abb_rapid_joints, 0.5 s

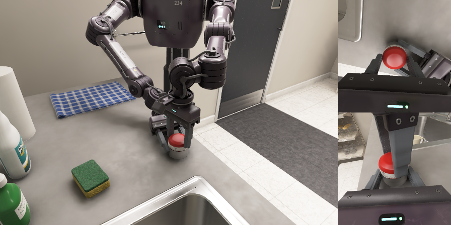R joints 78 6 -122 68 11 -28 -78, 668 141 21, 76 55 -36, 59 -81 0, 61. L joints 75 0 -4 15 -75 -86 -138, 673 145 62, 0 0 -100, -57 -82 0, 61. Torso joints 774. Camera 1186 221 471, -83 -17 -52, -22 98 2
T_ROB_R: MoveAbsJ [78.4,6.0,-122.3,68.3,11.2,-27.6,-78.0], vmax, fine, tool0;
T_ROB_R: g_MoveTo 60.9;
T_ROB_L: MoveAbsJ [74.5,-0.2,-4.5,14.7,-74.9,-85.6,-138.1], vmax, fine, tool0;
T_ROB_L: g_MoveTo 60.5;
Set_torso [774.1];

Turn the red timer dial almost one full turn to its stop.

T_ROB_R: MoveAbsJ [78.8,6.9,-122.6,69.9,11.7,-27.7,-78.3], vmax, fine, tool0;
T_ROB_R: g_MoveTo 85.9;
T_ROB_L: MoveAbsJ [74.8,-0.2,-4.5,14.6,-75.2,-85.9,-137.8], vmax, fine, tool0;
T_ROB_L: g_MoveTo 80.5;
